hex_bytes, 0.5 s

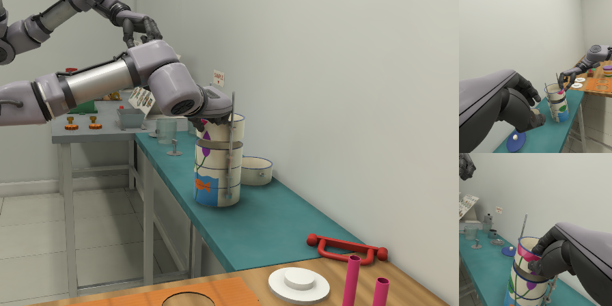R -45 223 979, -4 80 60, 60 -46 65, 0, tips 15 39 124, 21 54 125, 5 51 125, -12 43 56, -28 40 51. L -222 89 1215, 22 85 -49, -89 38 25, 25, tips 15 -27 124, 22 -67 126, 5 -67 125, -11 -40 66, -27 -37 59. Base. Camera 414, 1 28 96, 100 -5 0

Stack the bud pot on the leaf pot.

7B779B8AB800800800FFA800800800800800800800800800800800800800800800800800800800800800BDB800800800800800800800800800800800800800800800800800800
